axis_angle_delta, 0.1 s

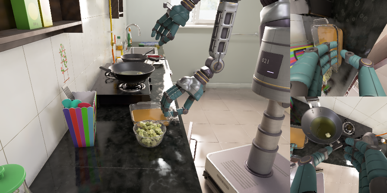R 731 -333 389, 52 -31 -80, -9 -95 31, 49, tips 0 -40 232, 37 38 235, 0 38 235, -37 37 235. L 796 -8 45, 66 -11 -75, -74 11 -67, 7, tips 0 21 231, 37 -15 235, 0 -15 234, -37 -15 234. Camera 1226 914 579, -28 -87 -40, -95 30 1

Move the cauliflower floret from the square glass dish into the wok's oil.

right position: 0.0 0.0 0.0; gripper: 4.9; thumb: 0.0 0.0 0.0; index: 0.0 0.0 0.0; middle: 0.0 0.0 0.0; ring: 0.0 0.0 0.0
left position: -0.1 0.0 0.9; rotation: 0.11 0.99 0.00 3.1; gripper: 3.2; thumb: 0.0 1.4 0.1; index: 0.0 -1.5 0.0; middle: 0.0 -1.4 0.0; ring: 0.0 -1.4 0.0
